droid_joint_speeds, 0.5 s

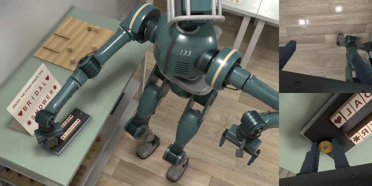R joints 67 12 -49 28 -132 85 124, 633 -250 38, 0 0 -100, -90 43 0, 25. L joints -42 84 68 120 100 -115 27, 296 433 302, 0 0 -100, 0 -100 0, 110. Torso joints 381. Base. Camera 1044 499 1456, -50 -35 -79, -63 78 5

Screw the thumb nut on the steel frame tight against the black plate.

[-0.01, 0.01, 0.01, 0.04, -0.02, 0.01, 0.42, 0.69, 0.00, 0.00, 0.00, 0.00, 0.00, 0.00, 0.00, 0.00, 0.000, 0.000, 0.000, 0.000]
